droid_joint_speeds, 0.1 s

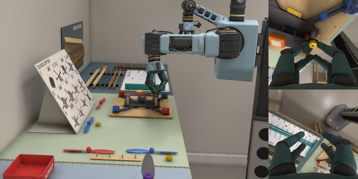R joints 117 98 -90 121 -80 114 70, 325 -424 254, 0 0 -100, -70 71 0, 42, tips 19 -29 131, 19 29 131, -19 29 131, -19 -29 131. L joints 87 -1 -97 77 -82 101 -63, 385 -27 88, -23 28 -93, -78 -63 0, 16, tips 19 15 131, 19 -17 131, -19 -6 127, -19 6 127. Torso joints 723. Base. Camera 9 1534 509, 29 -92 -26, -95 -31 2

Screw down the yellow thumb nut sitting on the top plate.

[0.00, 0.00, 0.00, 0.00, 0.00, 0.00, 0.00, 0.62, 0.000, 0.000, 0.000, 0.000, 0.000, 0.000, 0.000, 0.000, 0.000, 0.000, 0.000, 0.000, 0.17, 0.01, -0.16, 0.47, -0.47, -0.14, -1.65, 0.99, 0.000, 0.000, 0.000, 0.000, 0.000, 0.000, 0.000, 0.000, 0.000, 0.000, 0.000, 0.000, 0.000, 0.000, 0.000, 0.00]
